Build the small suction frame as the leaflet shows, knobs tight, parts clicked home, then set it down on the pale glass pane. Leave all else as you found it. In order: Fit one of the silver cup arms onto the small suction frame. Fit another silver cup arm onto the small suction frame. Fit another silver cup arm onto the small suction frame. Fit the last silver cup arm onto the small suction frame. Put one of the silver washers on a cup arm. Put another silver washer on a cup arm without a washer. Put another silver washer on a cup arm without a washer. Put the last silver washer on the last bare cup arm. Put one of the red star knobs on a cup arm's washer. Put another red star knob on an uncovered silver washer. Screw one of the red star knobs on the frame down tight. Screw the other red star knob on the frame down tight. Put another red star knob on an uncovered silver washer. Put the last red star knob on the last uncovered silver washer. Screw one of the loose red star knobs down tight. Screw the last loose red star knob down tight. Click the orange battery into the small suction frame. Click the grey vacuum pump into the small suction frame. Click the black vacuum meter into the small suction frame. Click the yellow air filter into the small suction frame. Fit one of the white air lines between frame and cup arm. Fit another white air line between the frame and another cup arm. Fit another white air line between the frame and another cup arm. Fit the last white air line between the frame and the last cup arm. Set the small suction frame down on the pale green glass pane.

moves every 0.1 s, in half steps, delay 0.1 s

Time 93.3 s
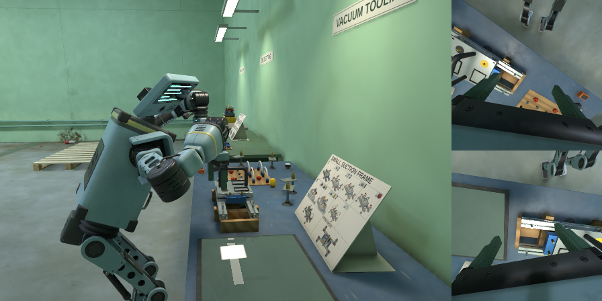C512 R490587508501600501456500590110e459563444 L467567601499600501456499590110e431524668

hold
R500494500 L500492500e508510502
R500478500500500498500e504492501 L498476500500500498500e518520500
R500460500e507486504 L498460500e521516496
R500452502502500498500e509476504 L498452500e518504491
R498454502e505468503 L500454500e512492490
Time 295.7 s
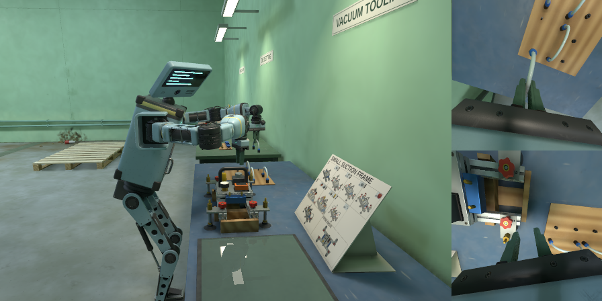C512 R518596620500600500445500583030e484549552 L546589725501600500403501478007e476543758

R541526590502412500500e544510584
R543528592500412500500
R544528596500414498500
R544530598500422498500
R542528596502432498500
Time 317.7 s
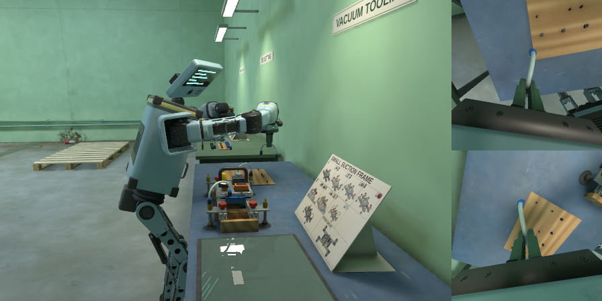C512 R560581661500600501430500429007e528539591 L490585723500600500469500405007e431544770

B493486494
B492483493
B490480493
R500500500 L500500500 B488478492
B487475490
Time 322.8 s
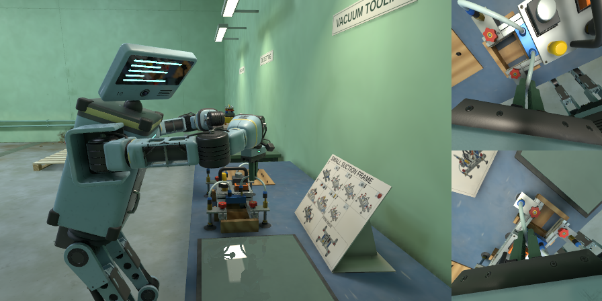C512 R526587524501600500440500420007e490543457 L485590591500600500440500420007e446546656

R502504502 L500504500
R500506500 L500506500
R500508500 L500508500
R500510500 L500510500
R500512500 L500512500
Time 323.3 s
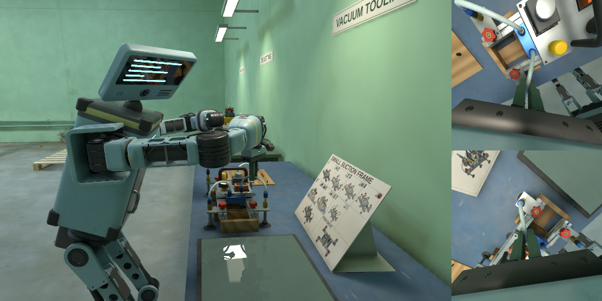C512 R526588524501600500440501420007e490544457 L485591590501600501440501420007e446547656

R500512500 L500512500
R500512500 L500512500
R500512500 L500510502
R500512500 L500510502
R500510500e500496500 L500512500
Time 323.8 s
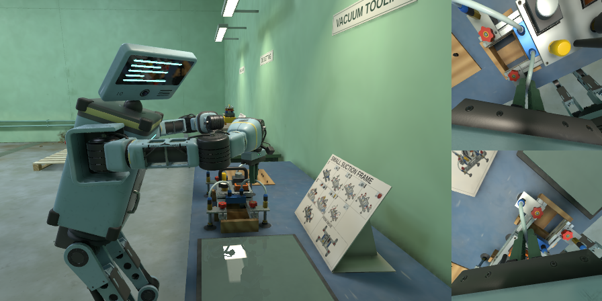C512 R526591524501600500440501420007e490546457 L485594591501600501440501420007e445549656

R500508500 L500510500
R500500500 L500500500
hold
hold
hold
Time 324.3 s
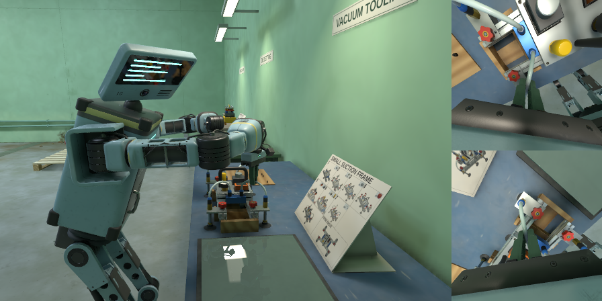C512 R526592524501600500440501420007e490545457 L485595591501600501440501420007e445549656

hold
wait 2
L500502500500498500500
L500506500
L500510500
L500500500
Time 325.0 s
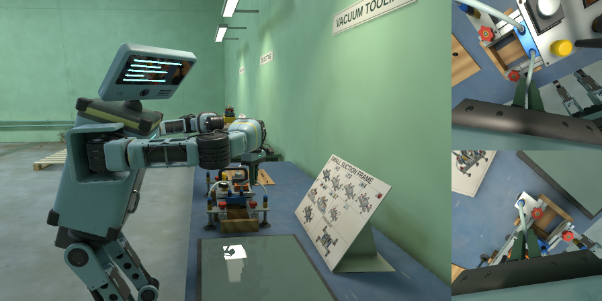C512 R526592524501600500440501420007e490545457 L485595591501600501440501420007e445549656

hold
hold
hold
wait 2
L500498500
L500490500
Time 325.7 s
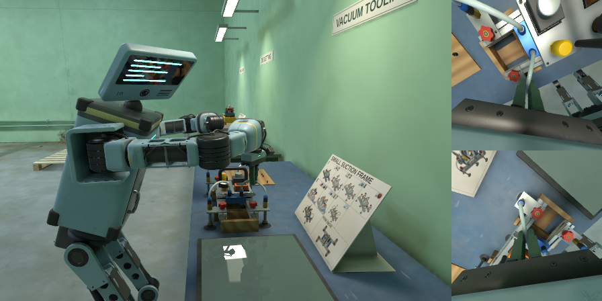C512 R526592524501600500440501420007e490545457 L485595591501600501440501420007e445549656

L498480500
L498478500
L500480500
L500488500
hold
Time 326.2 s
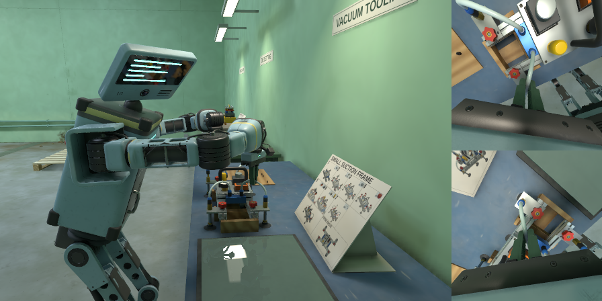C512 R526592524501600500440501420007e490545457 L485590591501600501441501420007e445547656

hold
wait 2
L502504502498500500500
L502506502496502501500
L500508502
L500510500500500500500
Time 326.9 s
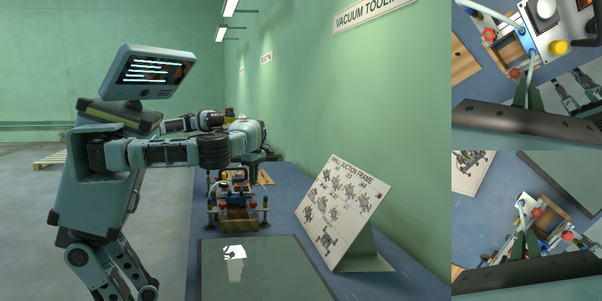C512 R526592524501600500440501420007e490545457 L485591591500600499440499420007e445548656

L500512500
L500512500
L500510500
L500510500
L500512500
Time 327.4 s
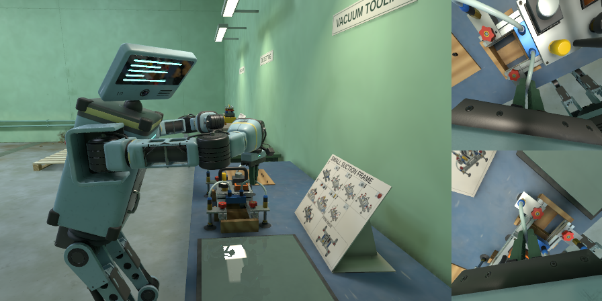C512 R526592524501600500440501420007e490545457 L485594591500600499440500420007e445549656

L500512500
L500510500
L500500500
hold
hold
hold
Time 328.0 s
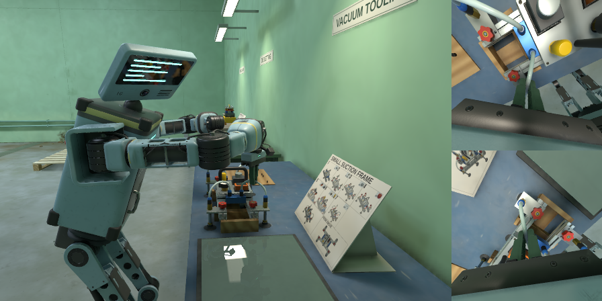C512 R526592524501600500440501420007e490545457 L485595591500600499440500420007e445549656

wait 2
L498490502
L498480502
L500476500
L500480500
L500488500
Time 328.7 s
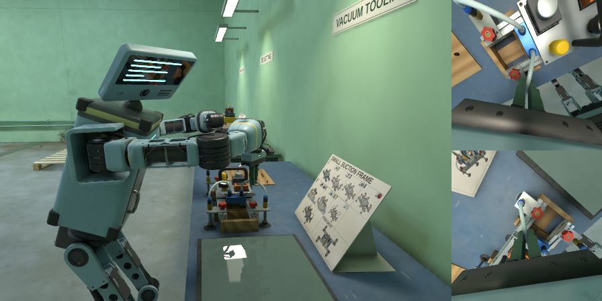C512 R526592524501600500440501420007e490545457 L485591591500600499440500420007e445547656

hold
hold
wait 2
L498502498
L498506498502500498500
L500508498
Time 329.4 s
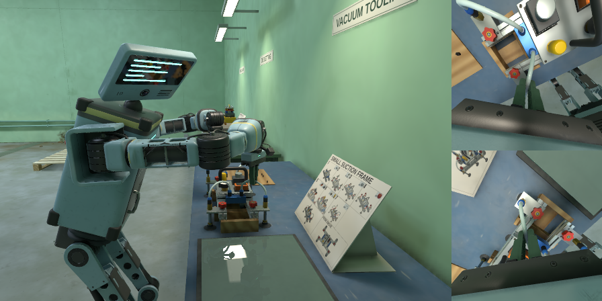C512 R526592524501600500440501420007e490545457 L485590591501600500440501420007e445547656

L502510500
L500510500
L500512500
L500512500
L500512500
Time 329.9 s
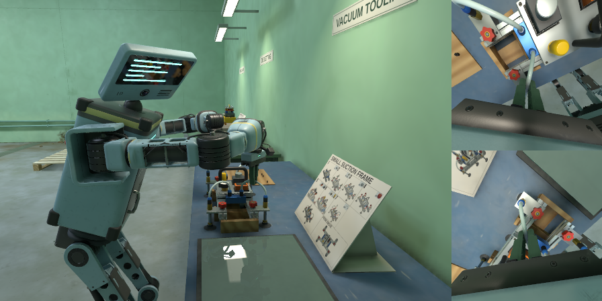C512 R526592524501600500440501420007e490545457 L485593591501600501440501420007e445549656

L500512500
L500510500
L500508502
L500510502
L500500500
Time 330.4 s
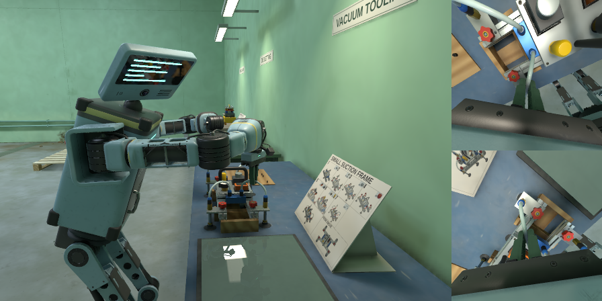C512 R526592524501600500440501420007e490545457 L485595591501600500440501420007e445549656

hold
hold
hold
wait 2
L498490502
L498478502
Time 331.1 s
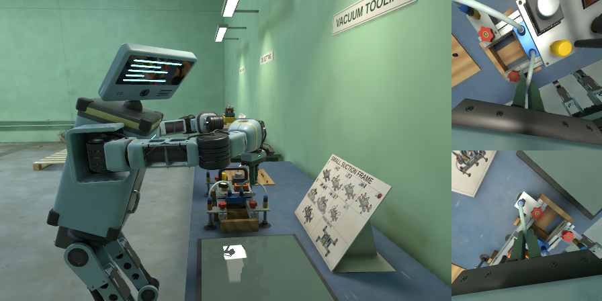C512 R526592524501600500440501420007e490545457 L485594591501600500440501420007e445549656

L500474500
L500478500
L500488500
hold
hold
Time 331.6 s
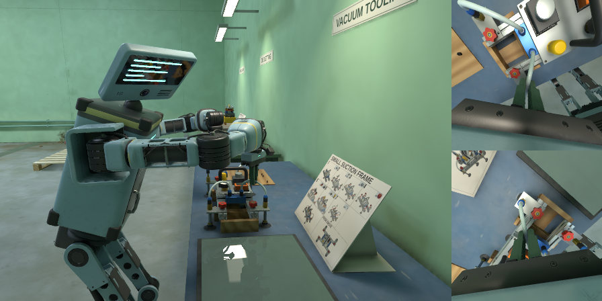C512 R526592524501600500440501420007e490545457 L485590591501600500440501420007e445547656

hold
L500502500
L500504500
L500508500498500502500
L500510500
L500510500500500500500
L500510500
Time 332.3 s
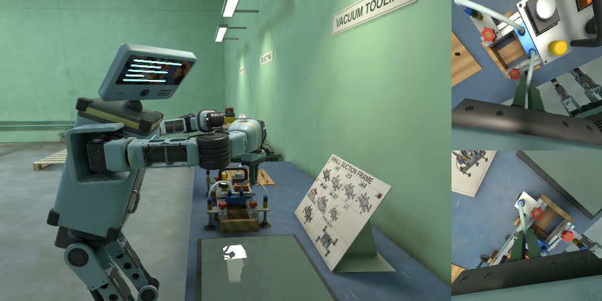C512 R526592524501600500440501420007e490545457 L485591591500600500440500420007e445548656

L500512500
L500512500
L500512500
L500510500
L500510500
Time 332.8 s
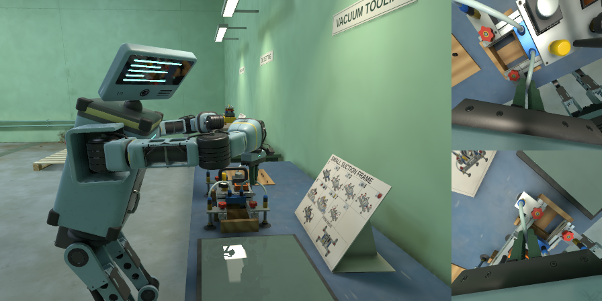C512 R526592524501600500440501420007e490545457 L485594591501600500440500420007e445550656

L500510500
hold
L500500500
hold
hold
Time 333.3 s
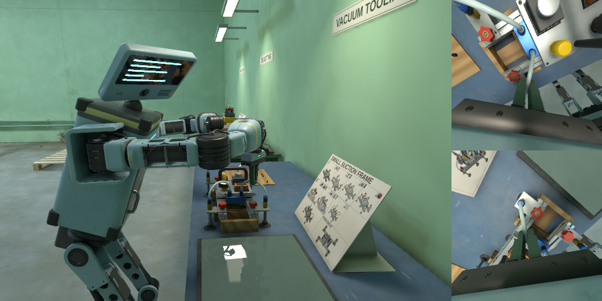C512 R526592524501600500440501420007e490545457 L485595591501600500440500420007e445550656

hold
hold
hold
R500500500500500500523 L500500500500500500523
hold
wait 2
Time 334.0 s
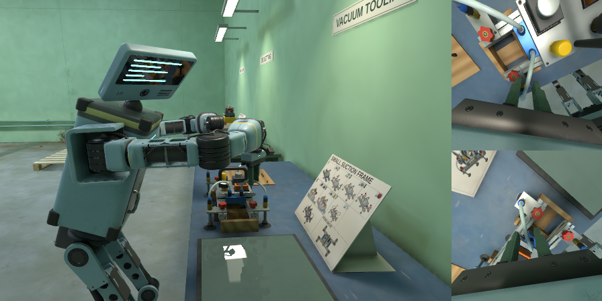C512 R526592524501600500440501420030e490545457 L485595591501600500440500420030e445550656

hold
hold
R500484500 L500488502
R500458502500502500500 L498464502
R492448511495522503514 L498448518
R477458524489554512500 L499444549
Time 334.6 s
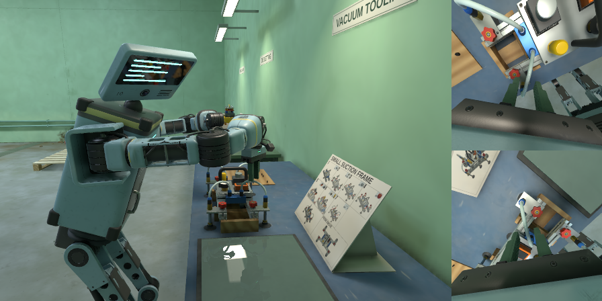C512 R526585525500600499435499424034e490541459 L485588592501600500440501420030e444547657

R469474535486576518500 L497454577
R468486537486584520500e498488553 L497468595
R471494531489584522500e498496540 L496482601502500502500
R474498527493586523500e499506524 L497490599
R474500529497586524500e500514508 L497496587
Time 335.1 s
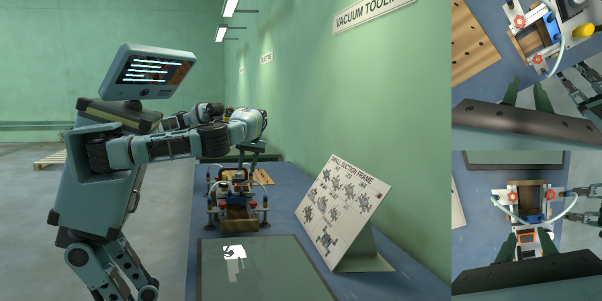C512 R517581534478597497403478491044e489540471 L484580617500600500440500420030e428545666

R475498534502586523500e502516492 L497498569
R477498534506586522500e503520474 L498498542
R479500533510586522500e502524458 L501500516
R481500535514586521500e501526445 L502500502
R482500537517586518500e498524436
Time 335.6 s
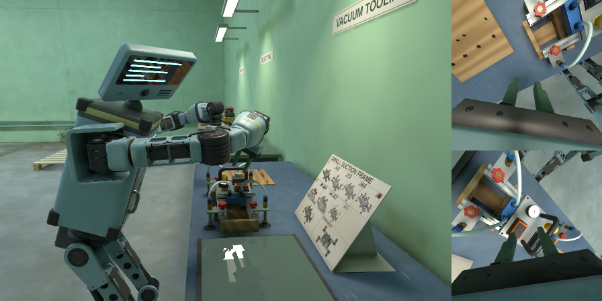C512 R511581543467590528432457559044e490545463 L484580627500600500440500420030e422546669

R484502540520584514500
R484502542520584510500
R484504538519574508500
R485506534517558505500
R491504525512536502500e496498479
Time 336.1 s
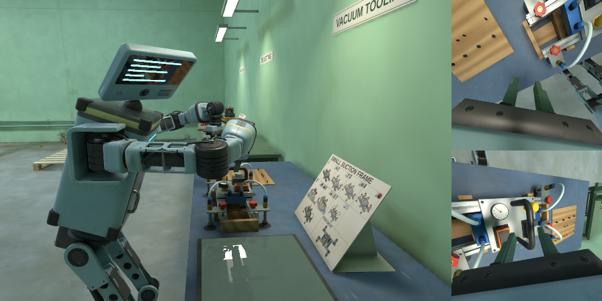C512 R507582554491580559488440579044e489550449 L484580627500600500440500420030e422546669

R496502511506516499500
hold
R500502498500500500500
hold
hold
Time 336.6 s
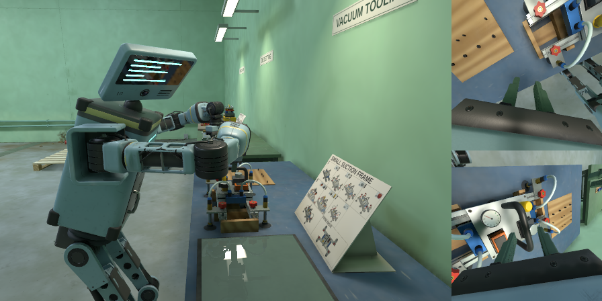C512 R507582555495579562494438578044e488549448 L484580627500600500440500420030e422546669

R500512508
R499524516
R499532524
R499532526
R497530524
